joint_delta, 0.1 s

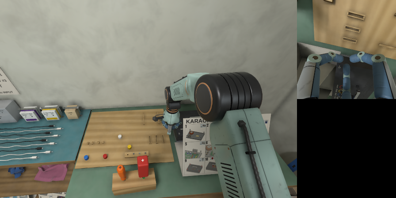R joints -8 44 84 -1 49 23, 552 81 98, -5 -1 -100, 97 -24 -5, 19, tips 0 -17 132, 15 9 133, -15 9 133. Torso joints 301. Base. Camera 55 208 762, 75 -1 -66, -2 -100 0

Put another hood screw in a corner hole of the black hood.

R446512488499492664501t500501500i500500500m500500500 B500500500
